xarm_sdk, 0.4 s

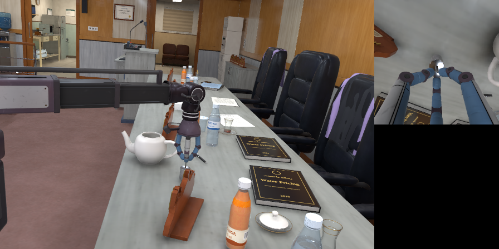R 343 -686 94, 0 0 -100, 99 -12 0, 11, tips 0 -13 146, 12 7 146, -11 7 146. Camera -800 -568 547, 96 -9 -27, -7 -99 9
arm.set_servo_cartesian([342.7, -685.7, 94.1, 179.8, 0.1, 83.0])
arm.set_gripper_position(66)
arm.move_thumb(0.0, -13.5, 146.1)
arm.move_index(12.0, 6.7, 146.0)
arm.move_middle(-11.4, 6.8, 146.5)

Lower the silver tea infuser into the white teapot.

arm.set_servo_cartesian([342.6, -685.8, 137.9, 179.8, 0.1, 83.0])
arm.set_gripper_position(0)
arm.move_thumb(0.0, -5.9, 142.6)
arm.move_index(2.1, 1.3, 140.8)
arm.move_middle(0.1, 0.1, 140.0)
